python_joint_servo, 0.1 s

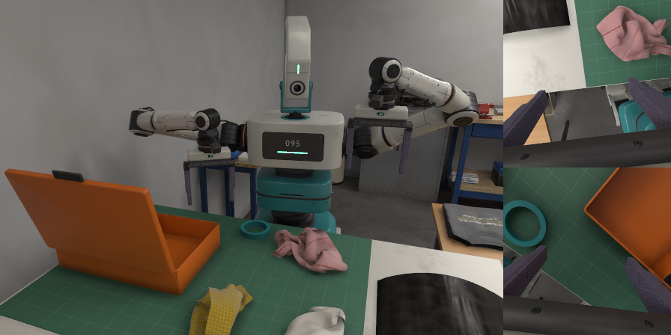R joints 122 66 -96 135 -65 98 46, 294 -246 132, 0 -1 -100, 41 -91 1, 122. L joints 139 53 -95 110 -50 111 55, 323 242 281, -1 0 -100, -13 -99 0, 126. Torso joints 404. Base. Camera 1317 96 629, -92 -19 -34, -19 98 -1
right.servo_j([2.126, 1.147, -1.675, 2.354, -1.133, 1.705, 0.801])
right.gripper.move(0.122)
left.servo_j([2.421, 0.933, -1.665, 1.914, -0.866, 1.942, 0.962])
left.gripper.move(0.126)
torso.move(0.404)
base.move(0.000, 0.000, 0.000)

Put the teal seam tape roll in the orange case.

right.servo_j([2.130, 1.006, -1.675, 2.391, -1.096, 1.614, 0.956])
right.gripper.move(0.119)
left.servo_j([2.420, 0.934, -1.664, 1.914, -0.866, 1.941, 0.962])
